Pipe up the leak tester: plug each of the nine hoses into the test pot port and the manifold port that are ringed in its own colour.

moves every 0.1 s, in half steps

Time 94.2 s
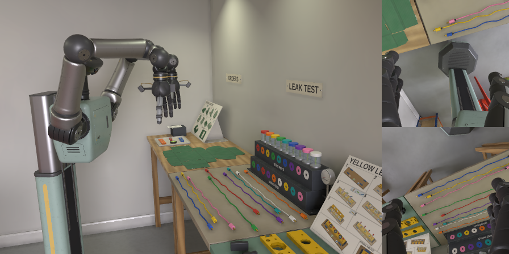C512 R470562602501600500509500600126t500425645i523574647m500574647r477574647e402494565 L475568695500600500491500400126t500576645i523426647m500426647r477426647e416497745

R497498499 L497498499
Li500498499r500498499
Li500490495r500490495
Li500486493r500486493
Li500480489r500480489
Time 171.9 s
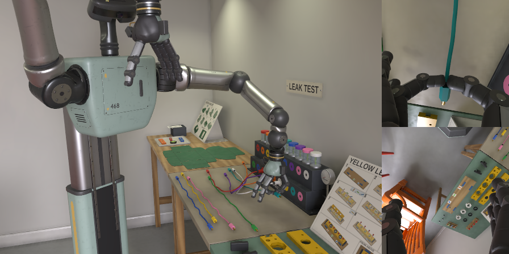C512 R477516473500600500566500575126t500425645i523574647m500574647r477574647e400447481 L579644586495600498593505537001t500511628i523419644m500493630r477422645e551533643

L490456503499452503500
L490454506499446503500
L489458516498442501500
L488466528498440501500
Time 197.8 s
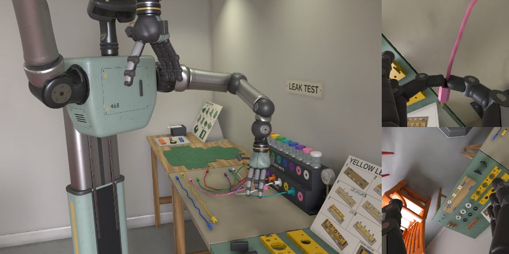C512 R477515473500600500566500575126t500425645i523574647m500574647r477574647e400447481 L564632573495599489537512592002t500512628i523421645m500492630r477420644e549535647

L573508541496448500500
L569512543495448499500
L568524544495446499500
L564536541496450498500
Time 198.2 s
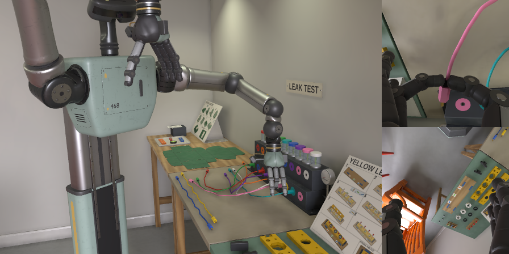C512 R477515473500600500566500575126t500425645i523574647m500574647r477574647e400447481 L580636583501599484497516599002t500512628i523421645m500492630r477420644e546535653

L553552531497466499500t500494498i500501500m500511494r500501500
L539562519499484498500t500493496m500513492
L525554511499494498500t500491496m500515491r500501500
L514538504t500490495m500517489r500502500
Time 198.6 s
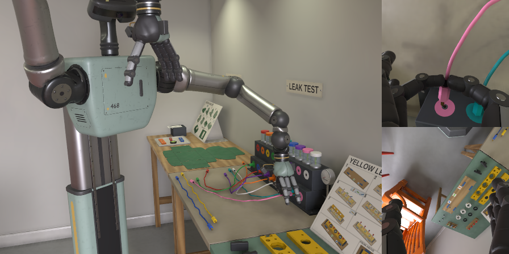C512 R477516473500600500566500575126t500425645i523574647m500574647r477574647e400447481 L590649588504598483481517597002t500511628i523422645m500492630r477421645e547540650

L505518501t500491495m500516490r500502501
Lt500494497i500501501m500510494r500502501
hold
Li500501500
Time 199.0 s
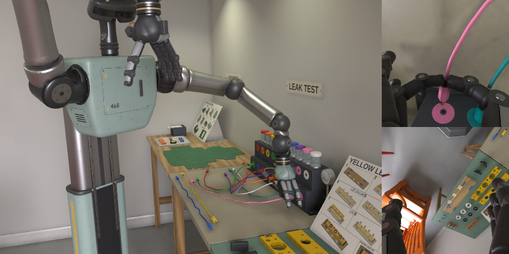C512 R477515473500600500566500575126t500425645i523574647m500574647r477574647e400447481 L591651588504598483481518597002t500511628i523423645m500492631r477423645e547541649

Lt500494497
hold
hold
L496496498
hold
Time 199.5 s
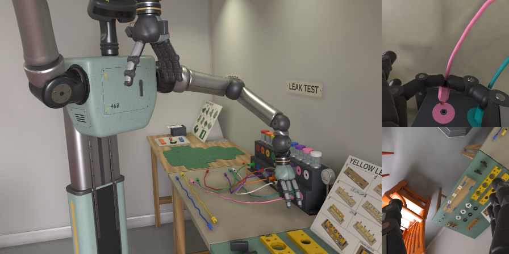C512 R477516473500600500566500575126t500425645i523574647m500574647r477574647e400447481 L591651588504598483481518597002t500511628i523423645m500492631r477423646e547541649

hold
hold
L508496505
L517496509
L517496509
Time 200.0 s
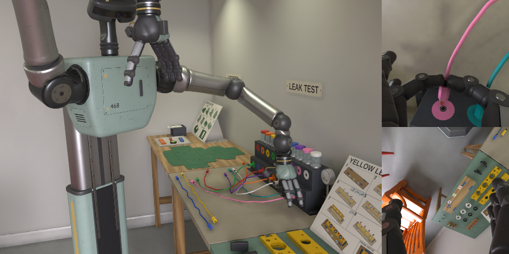C512 R477515473500600500566500575126t500425645i523574647m500574647r477574647e400447481 L593651589504598483481518597002t500511628i523423645m500492631r477423646e547541648

L513498506
L509500504
L505502501
L506500499
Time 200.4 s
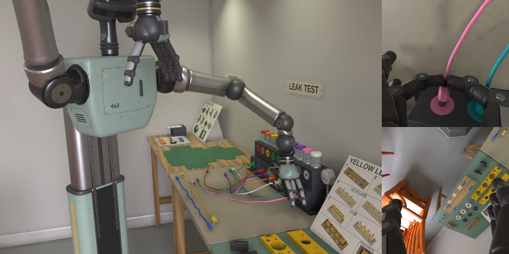C512 R477516473500600500566500575126t500425645i523574647m500574647r477574647e400447481 L596651590504598483481518597002t500511628i523423645m500492631r477423646e548542647

L507498496
L510494497501500502500
L514492496t500493496i500499500m500513492r500499500
L520492498t500492496m500515491
